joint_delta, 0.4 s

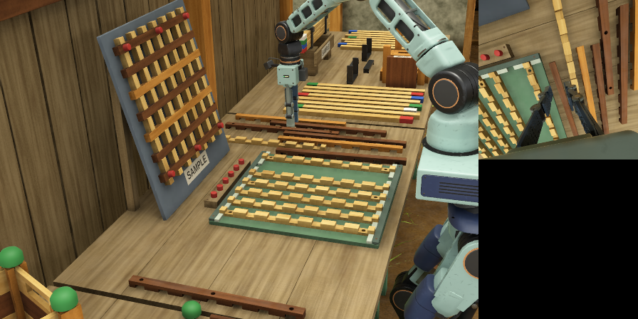R joints 31 46 0 79 0 56 -30, 531 -298 127, -2 1 -100, -1 -100 -1, 31. Torso joints 384. Base. Camera -4 1531 873, 33 -84 -42, -94 -34 -6

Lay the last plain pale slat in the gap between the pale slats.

R500678500228500587499500 B500500500
